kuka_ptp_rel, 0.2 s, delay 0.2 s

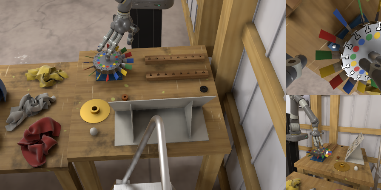R joints 28 12 23 129 -30 37 39, 493 -82 114, 15 -12 -98, 77 -61 19, 100, tips 0 -63 176, 30 123 159, 0 60 178, -30 125 157. Torso joints 762. Base. Camera 1717 162 1217, -63 -7 -77, -8 100 -3

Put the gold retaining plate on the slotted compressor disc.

PTP_REL {A1 -0.42, A2 -0.11, A3 -0.44, A4 -0.09, A5 0.29, A6 0.15, A7 -0.34}
SET_torso({t1 19.2})
